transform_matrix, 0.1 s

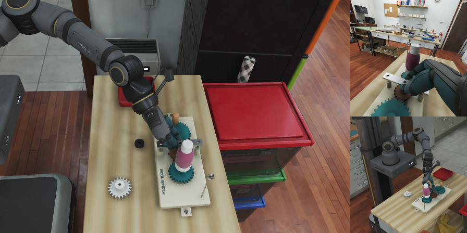R 628 -154 65, 62 -5 -79, -3 -100 4, 6, tips 13 26 105, 13 51 106, 5 38 53. Base. Camera 501 -580 673, 16 64 -76, 99 -13 10
matrix: 0.787 -0.029 0.617 0.628 0.002 -0.999 -0.050 -0.154 0.617 0.040 -0.786 0.065; gripper: 0.006; thumb: 0.013 0.026 0.105; index: 0.013 0.051 0.106; middle: 0.005 0.038 0.053
base: 0.000 0.000 0.000

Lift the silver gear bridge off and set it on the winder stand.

matrix: 0.787 -0.039 0.616 0.611 -0.005 -0.998 -0.056 -0.155 0.617 0.041 -0.786 0.077; gripper: 0.000; thumb: 0.014 0.037 0.102; index: 0.015 0.040 0.102
